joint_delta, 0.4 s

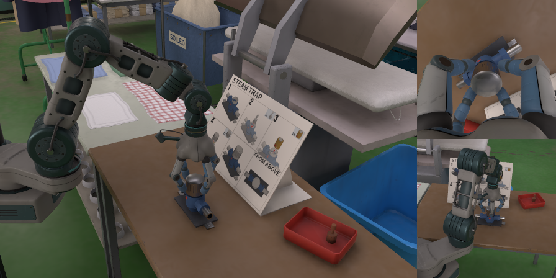R joints 25 -34 17 112 -1 52 -27, 561 -10 100, -1 1 -100, 80 60 0, 63, tips 0 -41 158, 41 0 157, 0 41 157, -41 0 158. Torso joints 560. Base. Camera 566 -1011 799, 3 87 -49, 100 -2 2

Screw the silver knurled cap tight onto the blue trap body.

R554429516476497506016491t500505500i496500500m500496500r506500500
